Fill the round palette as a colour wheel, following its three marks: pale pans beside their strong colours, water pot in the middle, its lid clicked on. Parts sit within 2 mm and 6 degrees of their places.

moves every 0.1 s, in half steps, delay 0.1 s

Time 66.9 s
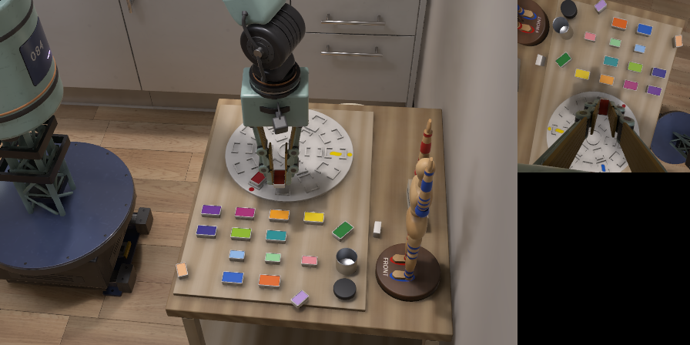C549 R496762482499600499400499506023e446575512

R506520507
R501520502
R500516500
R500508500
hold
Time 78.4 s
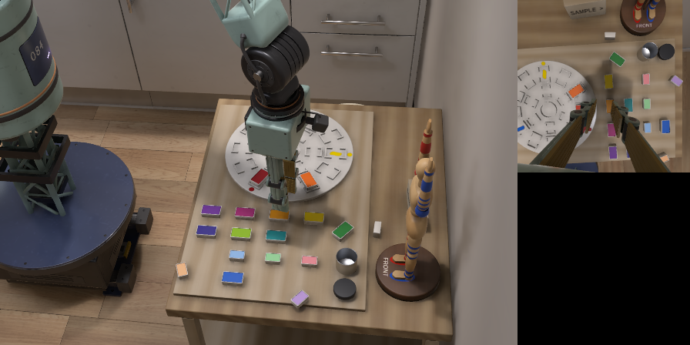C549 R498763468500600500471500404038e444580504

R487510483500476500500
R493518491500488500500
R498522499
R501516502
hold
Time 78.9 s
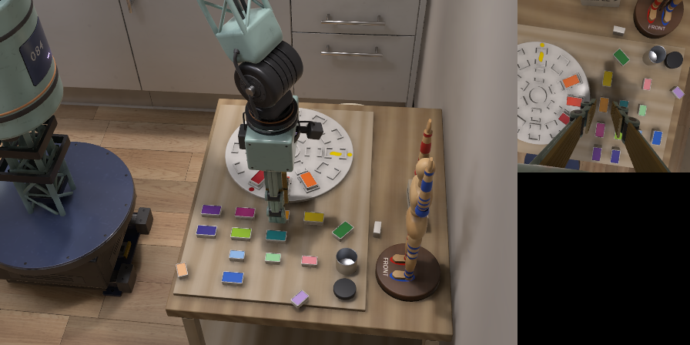C549 R495767465500600501486501401038e444582500

hold
hold
R500510500
R500518500
R500520500
R500512500
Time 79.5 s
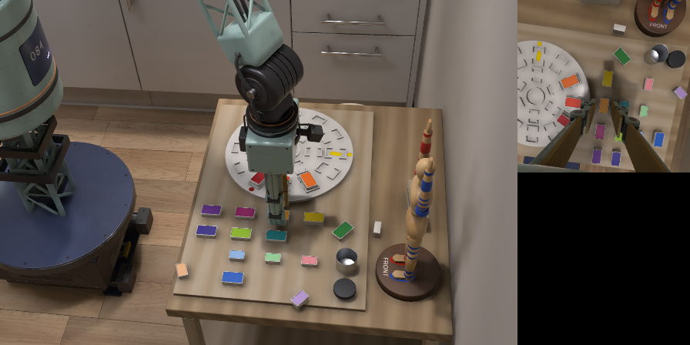C549 R496769465500600500486500401038e445584500

R500506500
hold
hold
R500500500500500500481
hold
hold
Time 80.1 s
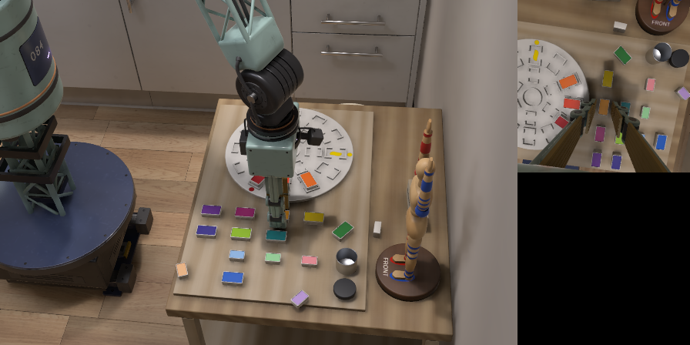C549 R496771465500600500486500401038e445585500

hold
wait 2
R500498500500500500494
R500480500
R501462502
R513460515500508500500
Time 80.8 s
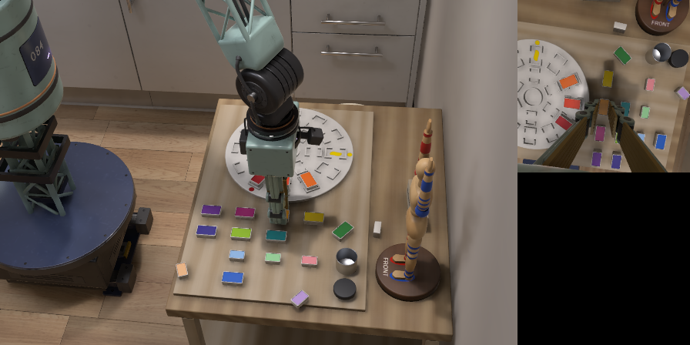C549 R496770465500600500486500401023e445584500

R529472529501516502500
R547482549499526502500
R560484564501532502500
R567490574500538500500
R569496574499538498500
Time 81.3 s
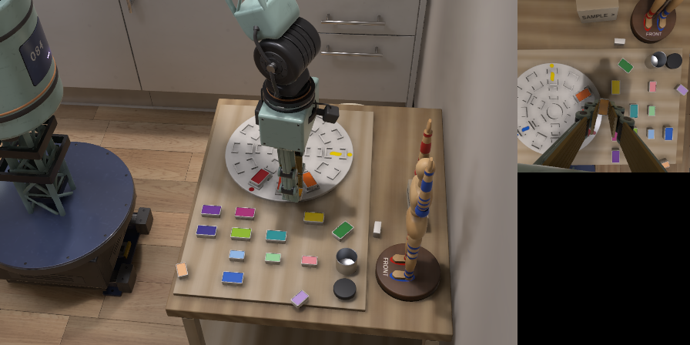C549 R505762475499600500468500405023e448580509

R564500569501536498500
R555504561501532498500
R540508545501524498500
R527512530501514498500
R515516515503508497500
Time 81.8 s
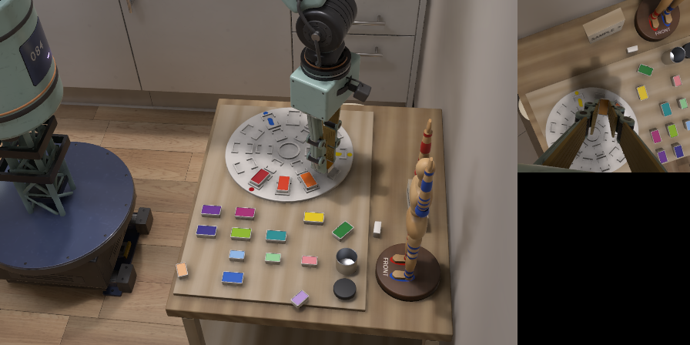C549 R519762490499600499442499418023e457583522

R506520505
R499518498
R498512499
hold
hold
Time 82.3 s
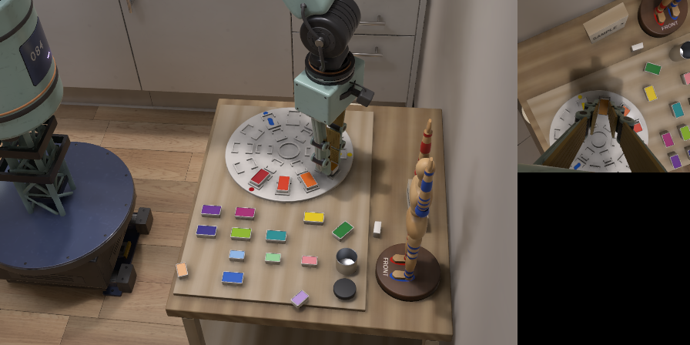C549 R522766493500600500438500421023e459587522

hold
hold
R502502499
R502506499
R500512500
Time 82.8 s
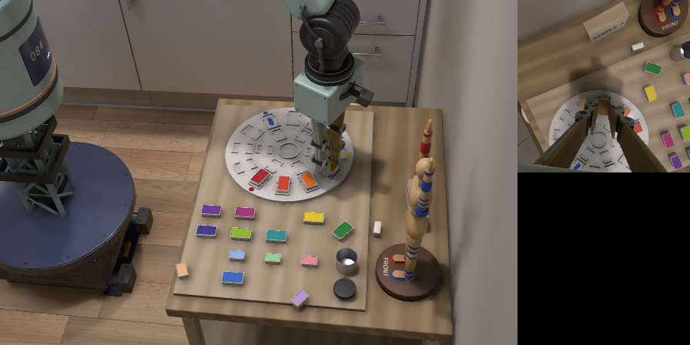C549 R522767493500600500438500421023e459587522

R500512500
R500508500
hold
hold
R500500500
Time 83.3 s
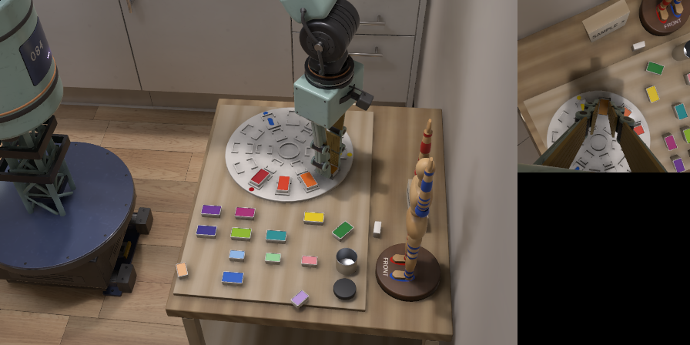C549 R522769493500600500438500421023e460588521

hold
hold
hold
R500500500500500500515
hold
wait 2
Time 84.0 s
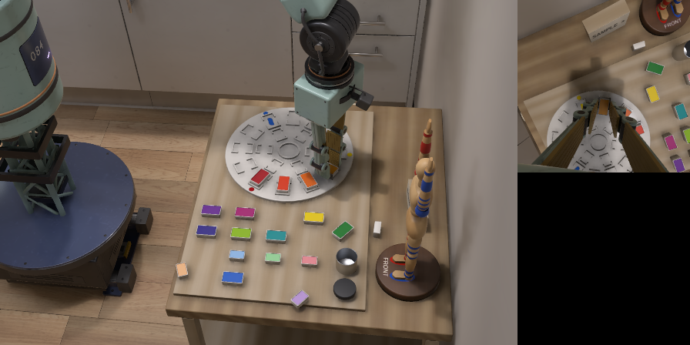C549 R522769493500600500438500421036e459588521

hold
hold
R500494500
R500478500
R498466492500496500500
R492470473500486500500
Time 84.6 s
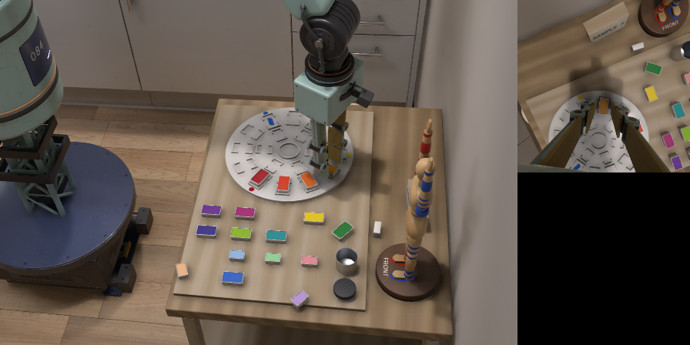C549 R522767493500600500438500421038e459587522

R484484446500474500500
R476492417500460500500
R471494400500452500500
R471502400500452500500
R476508415500460500500
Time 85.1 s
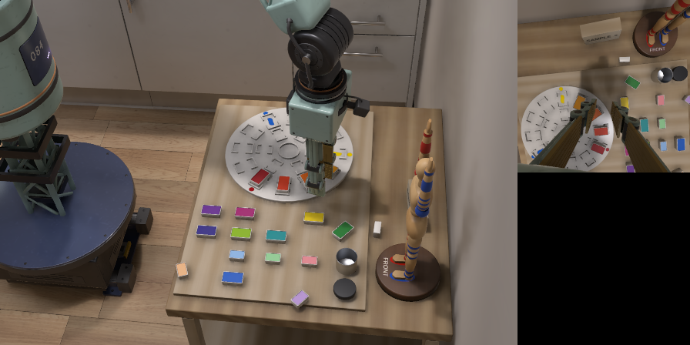C549 R517762477500600500463500407038e453585512

R482514439498470501500
R489518462496482501500
R496522485496492501500
R499522496
hold
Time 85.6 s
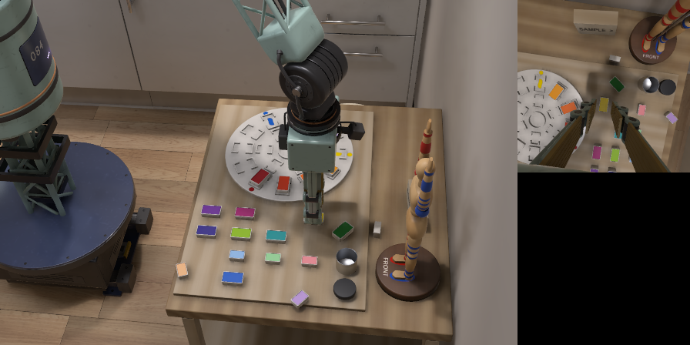C549 R513766462500600501486501401038e450590502

hold
hold
hold
R500512500
R500520500
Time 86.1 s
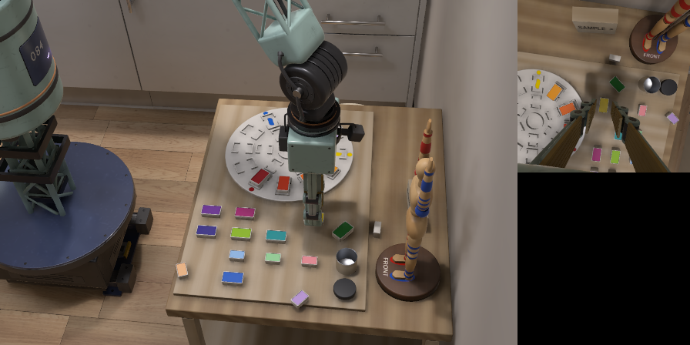C549 R513767462500600500486500401038e451591503

R500520500
R500512500
hold
hold
hold
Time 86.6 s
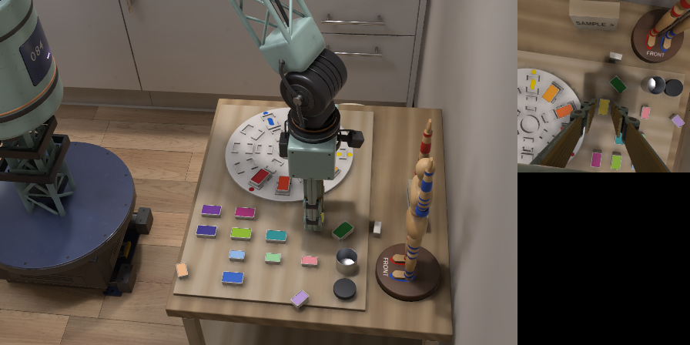C549 R513771462500600500486500401038e452594502

R500500500500500500481
hold
hold
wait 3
R500496500500500500494
R500480500
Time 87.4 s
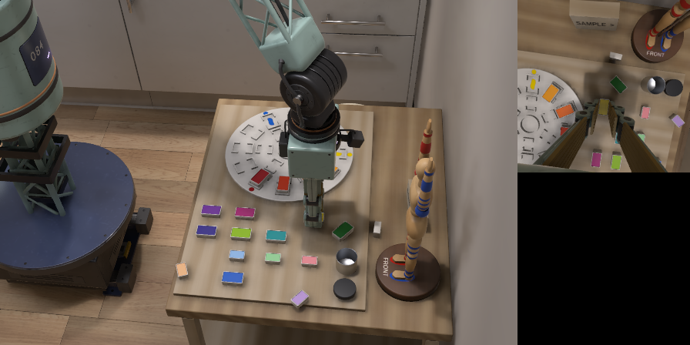C549 R513771462500600500486500401023e452593502

R501462504
R508460521
R515470546
R524480576
R533480599
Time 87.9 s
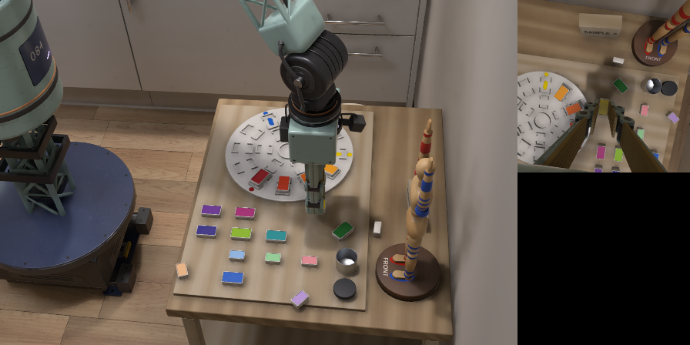C549 R514764467500600500486500401023e451587506

R538488610
R537496612
R534500605
R529504592
R521512567
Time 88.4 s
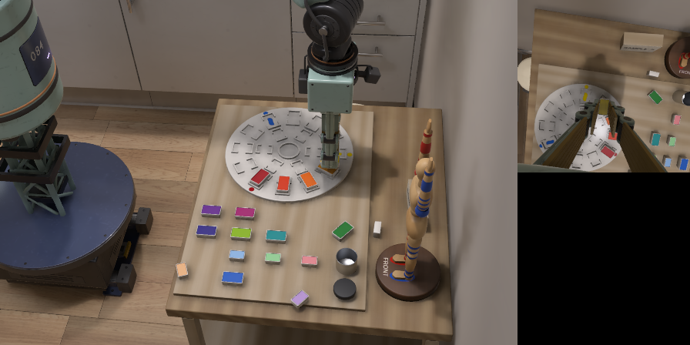C549 R524761495500600498486498401023e458583525

R515514544
R508518521
R502520508
R498520501
R498512499
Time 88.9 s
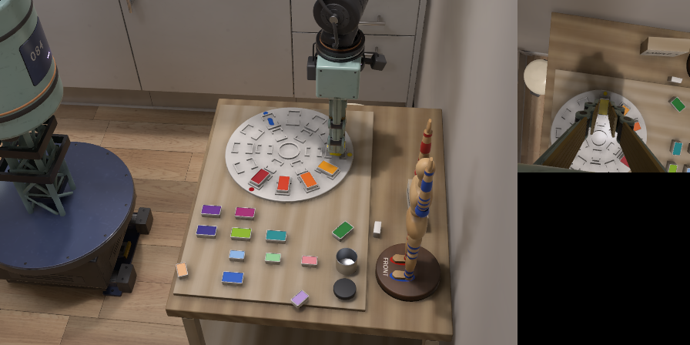C549 R527765505499600500486499401023e462586531

R500506500
hold
hold
hold
R500500500
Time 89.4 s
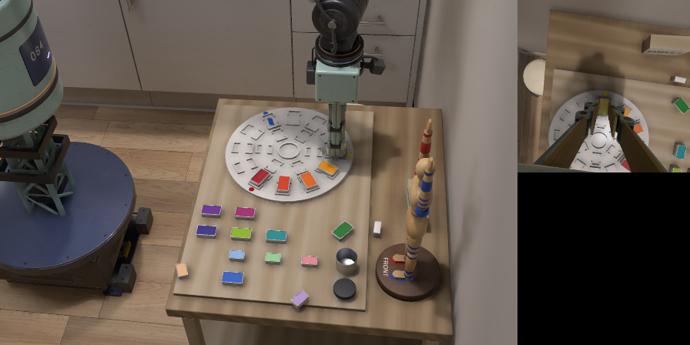C549 R527767505500600500486500401023e463587530

R500504500
R500510500
R500514500
hold
R500502500
hold
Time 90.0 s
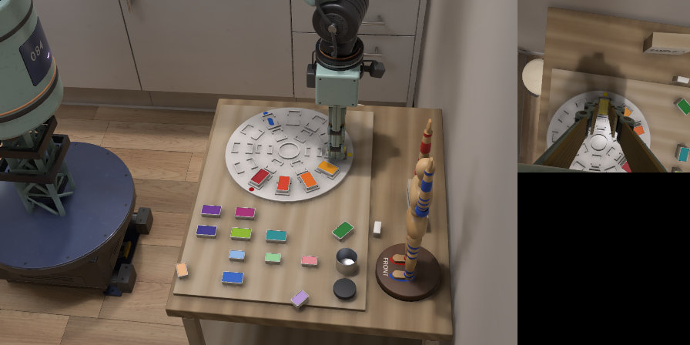C549 R527769505500600500486500401023e463588530

hold
R500500500500500500515
hold
hold
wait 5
R500498500
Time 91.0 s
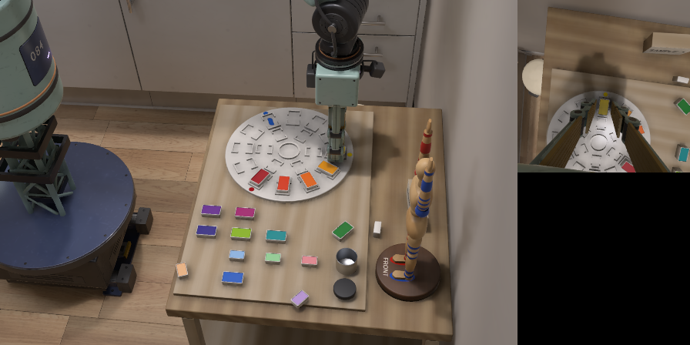C549 R527769505500600500486500401038e463588530

R500482500
R497466497
R483464484
R467476466
R446484443
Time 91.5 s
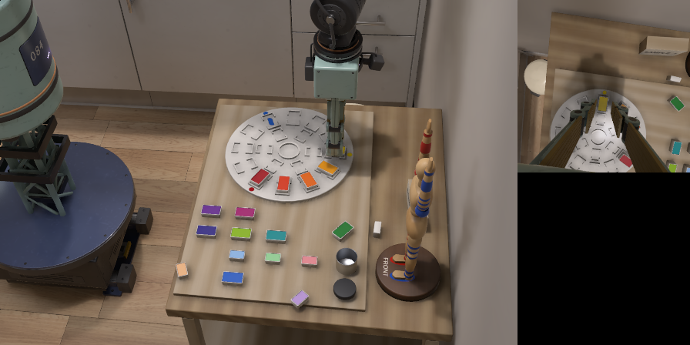C549 R526763504500600500486500401038e461584530

R426484425
R417486416
R415490414
R412494413
R414500410
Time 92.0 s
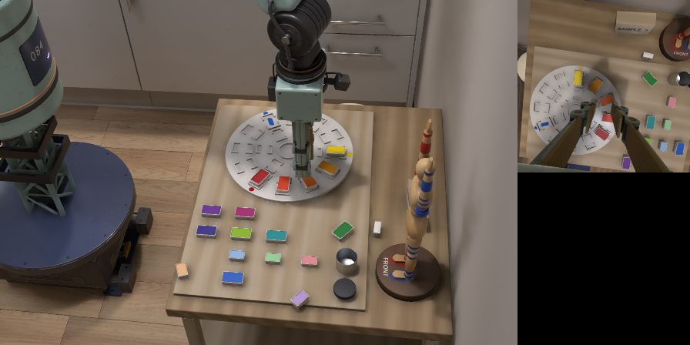C549 R509760487501600500486500401038e449576516

R414506412
R415508416
R423512422
R434516431
R450520450
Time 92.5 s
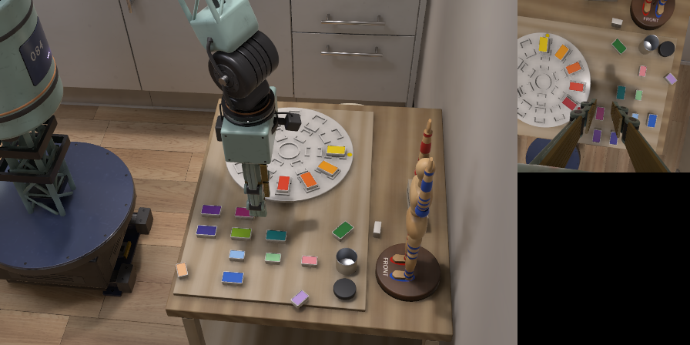C549 R484761462501600501486501401038e436575498

R465520466
R483522484
R496524495
R502516501
hold
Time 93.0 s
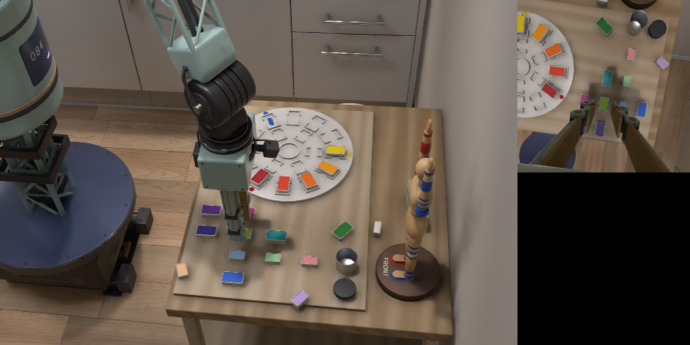C549 R476767454500600501486501401038e433579491

hold
hold
R500510500
R500518500
R500520500
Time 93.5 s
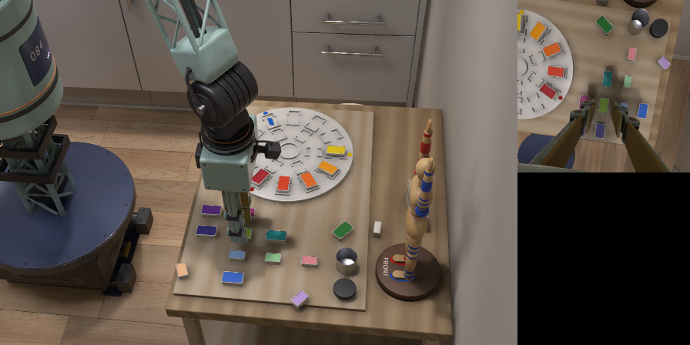C549 R477767454500600500486500401038e434579491

R500514500
R500508500
hold
hold
R500500500500500500481
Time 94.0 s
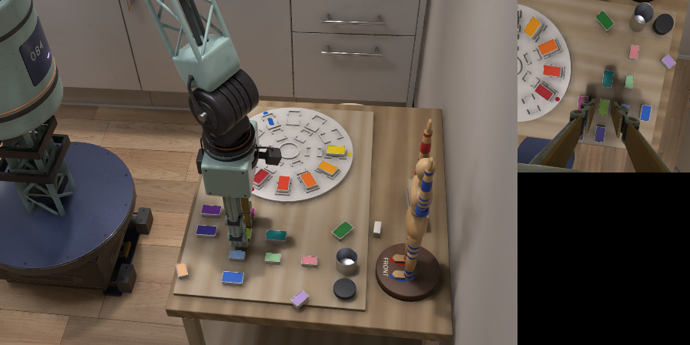C549 R477771455500600500486500401038e435582490

hold
hold
hold
hold
hold
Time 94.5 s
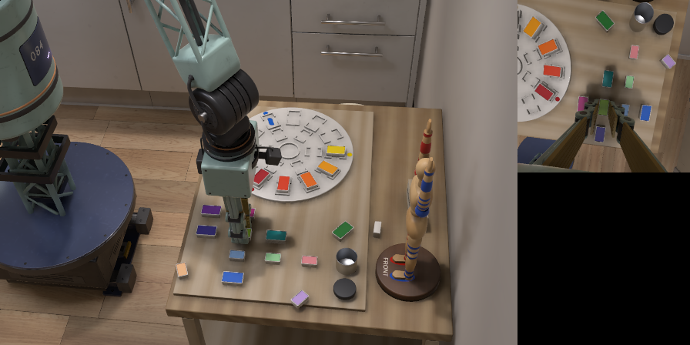C549 R477771455500600500486500401023e435582490

R500496500
R500478500500500500494
R501462504
R511462518500496500500
R527474536500490500500
R546480560501486502500
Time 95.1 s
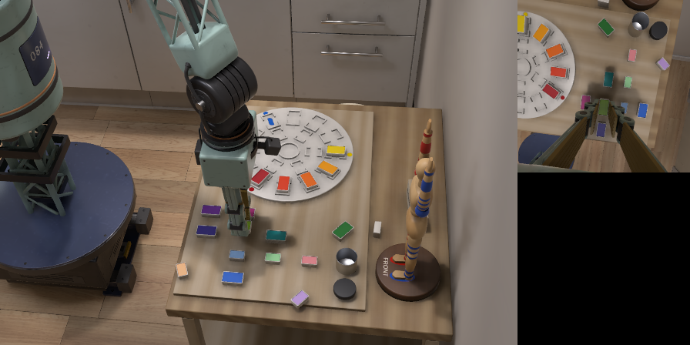C549 R477766455500600500486500401023e434577493

R560482578501482502500
R569484588500480500500
R570486592502478499500
R570490592504478499500
R570492592503478497500
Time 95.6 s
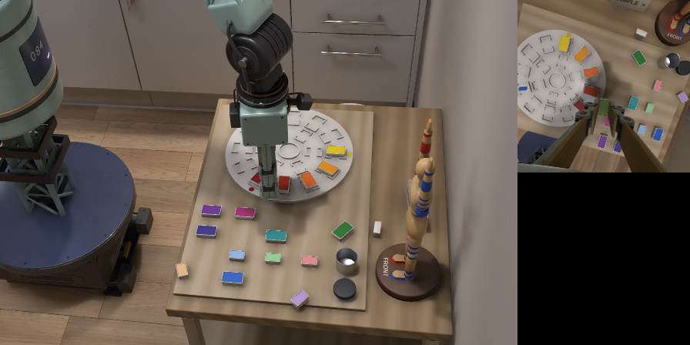C549 R491761474499600499502499400023e443574509

R570498592501480498500
R571498594501480498500
R572504592502478499500
R568506591504478499500
R564510584503480497500
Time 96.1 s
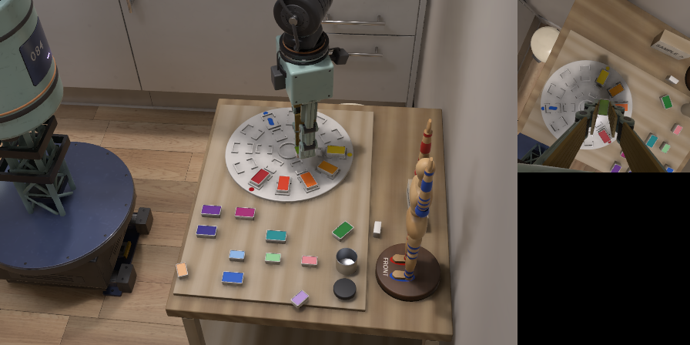C549 R510760499499600499521499402023e454576527

R554512572503484497500
R540514553503488497500
R527516536501492498500
R513520517501496498500
R504522505
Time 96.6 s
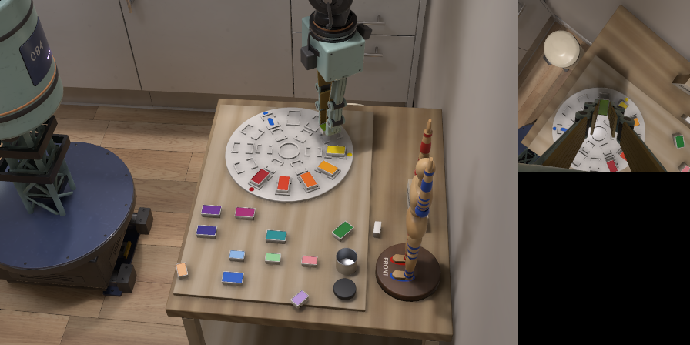C549 R525763518499600499537500407023e462581539

R499518498
R499510498
hold
hold
hold
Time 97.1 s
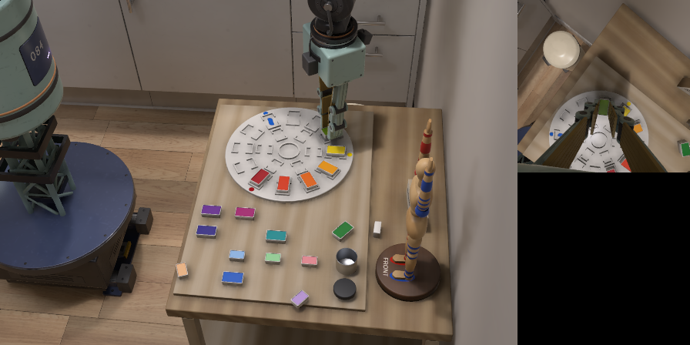C549 R526767519500600500537500407023e464584538

R500502500
R500506500
R500510500
R500514500
hold
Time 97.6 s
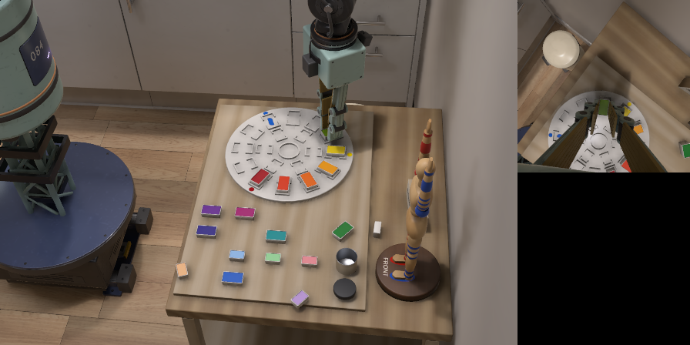C549 R526768519500600500537500407023e464585538

hold
hold
hold
R500500500500500500515
hold
hold
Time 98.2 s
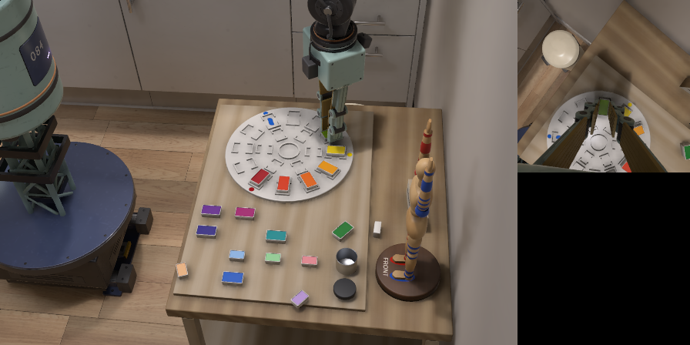C549 R526769519500600500537500407023e464585538

hold
hold
hold
R500490500
R500474500
R499464490500498500500
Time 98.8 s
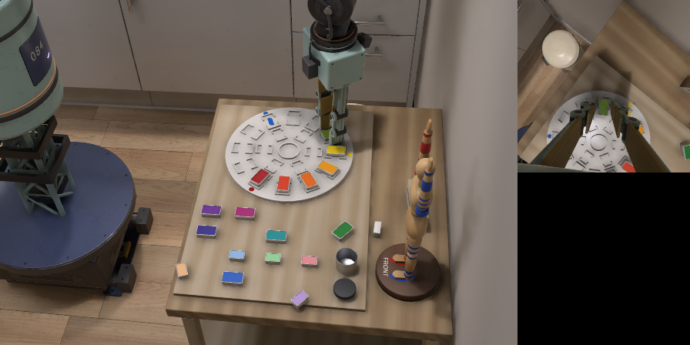C549 R526769519500600500537500407038e464585538

R499470469500494500500
R502478441500490500500
R503484416502488499500
R502486399502484499500
R502490391500482500500
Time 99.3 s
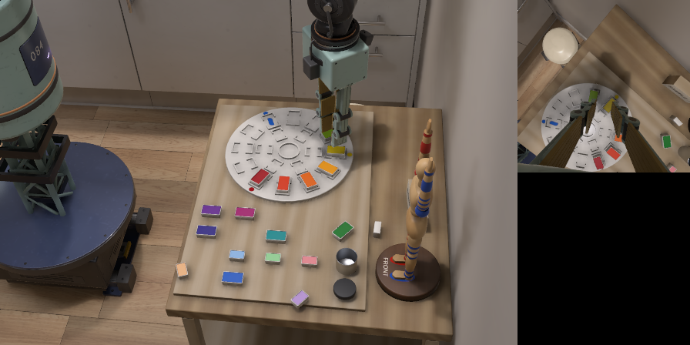C549 R526761507500600500543500410038e460582532

R501494389498482501500
R503498387498484501500
R503502387498484499500
R503508389498482499500
R501510396498482499500
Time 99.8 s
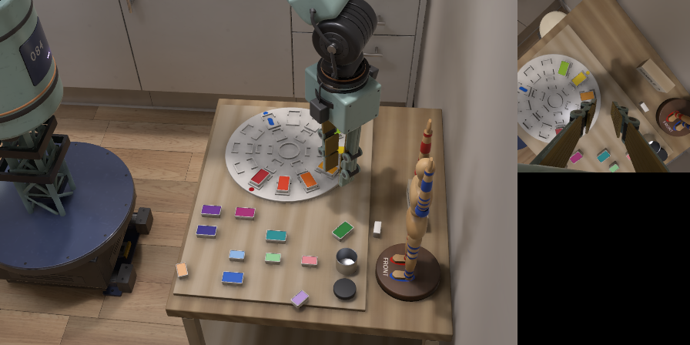C549 R526760478499600501557502418038e456588514

R502516406496484499500
R503518424495488497500
R502520448495492497500
R501522468
R501524487
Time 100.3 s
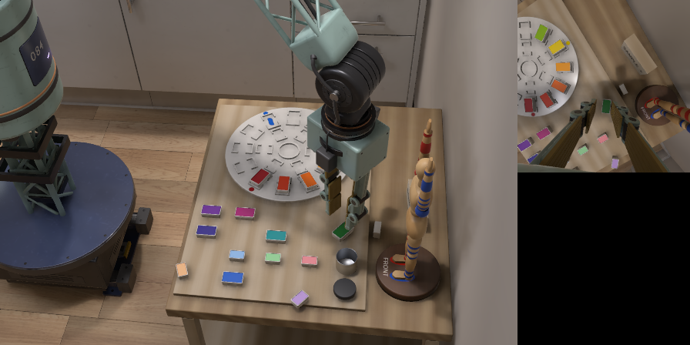C549 R527763456499600501567501426038e454598501

R499522498498500499500
hold
hold
hold
hold
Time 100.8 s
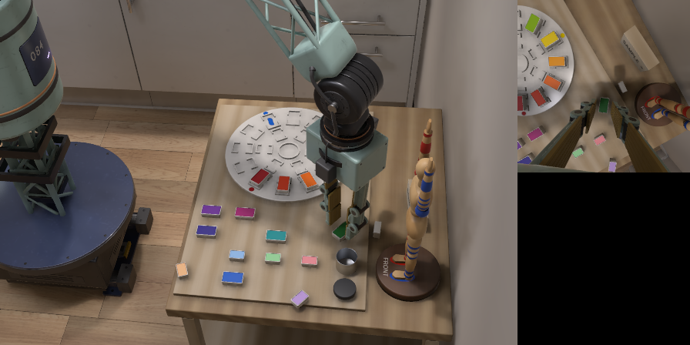C549 R526767454500600500568500427038e455601500

R502510499
R502518499
R500520500
R500512500
R500506500
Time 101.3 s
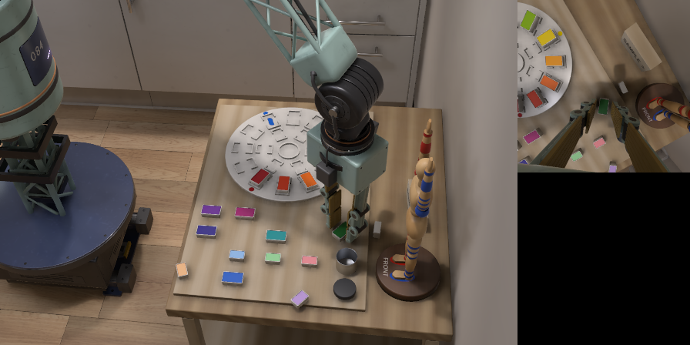C549 R527770454500600500568500427038e456603499

hold
hold
hold
R500502500500500500481
hold
hold
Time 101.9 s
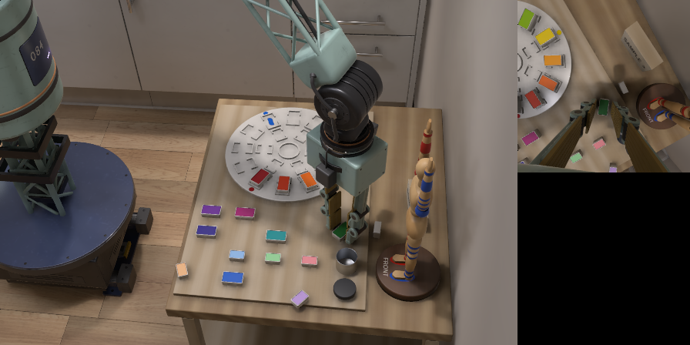C549 R527771454500600500568500427038e456604499

hold
hold
hold
R500496500
R500478500500500500494
R499462504
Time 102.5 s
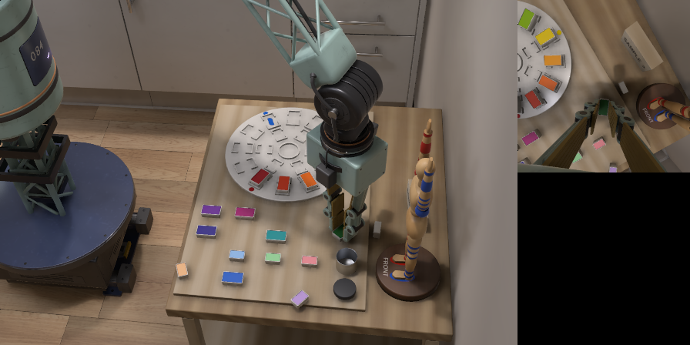C549 R527771454500600500568500427023e456603499

R496460524
R494470550501498502500
R489478584501494502500
R488478610501492502500
R486482625501492502500
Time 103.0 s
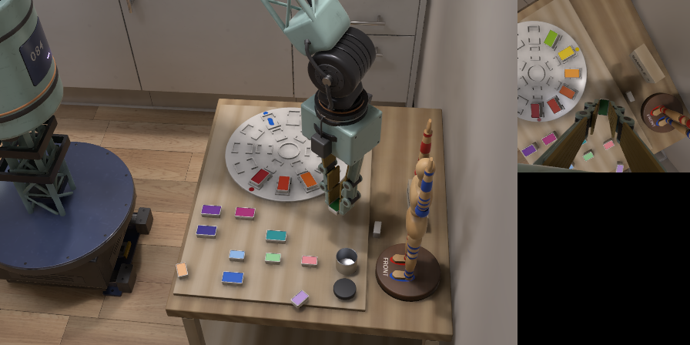C549 R525762467501600499570499429023e454593506

R485486629503492503500
R483492630503492503500
R483496630503492503500
R483500628503492503500
R484504625505492503500
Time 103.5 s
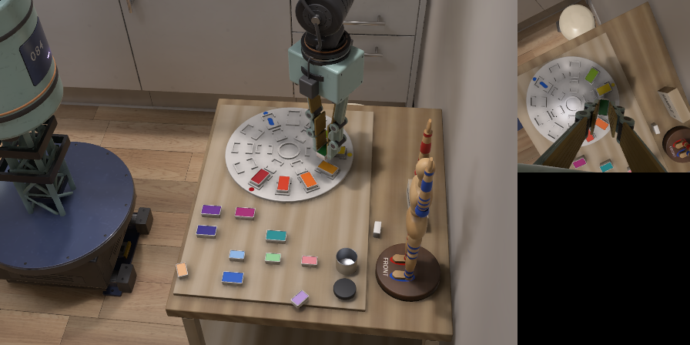C549 R521760501501600498575498434023e456580526

R486508617505494503500
R490512601505494503500
R492516575
R494518550502496501500
R496520524
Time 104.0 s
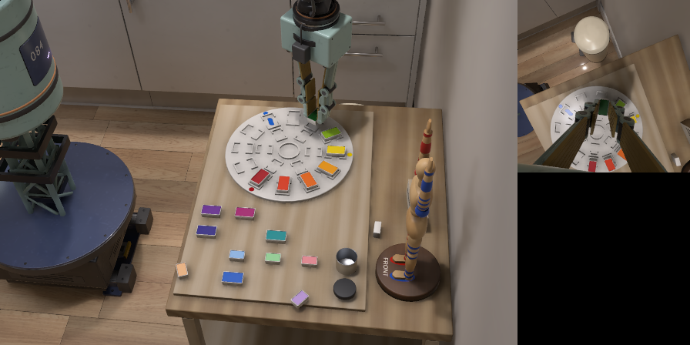C549 R518762527500600499578499438023e460576544

R500522508
R502518499
R501512498
R499504498
R500502500
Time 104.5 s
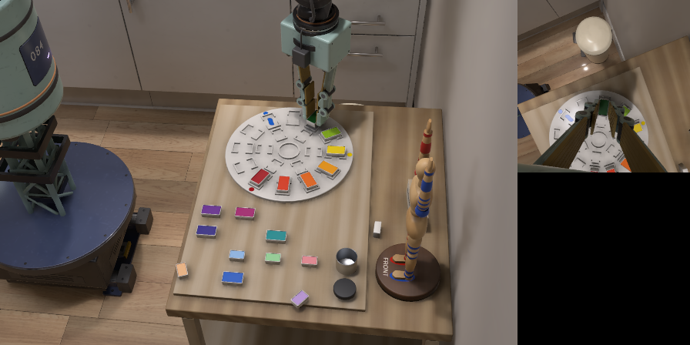C549 R518766529500600500579500439023e462579544

hold
hold
R500502500
R500504500
R500510500
R500512500
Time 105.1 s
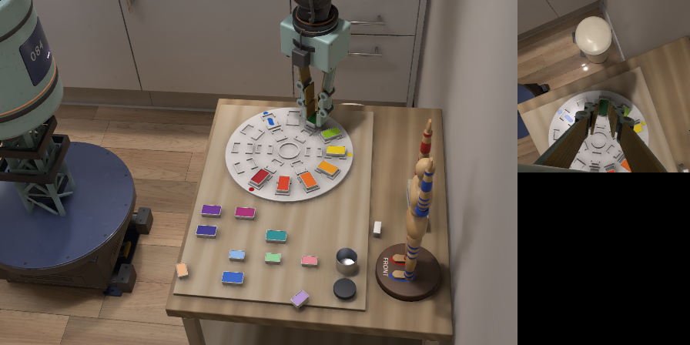C549 R518767529500600500579500439023e463579544

R500510500
hold
hold
R500500500500500500515
hold
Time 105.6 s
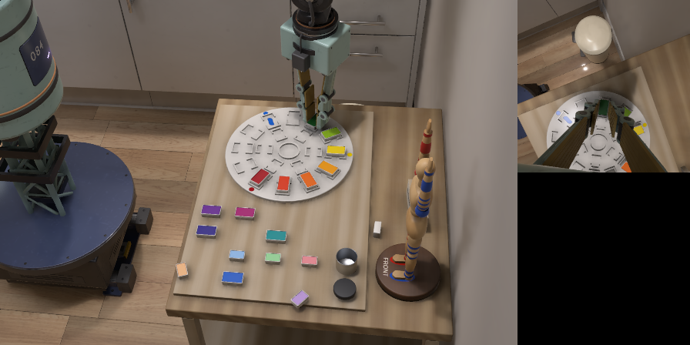C549 R518769529500600500579500439023e463581544

hold
hold
R500498500
R500482500
R499466498500502500500
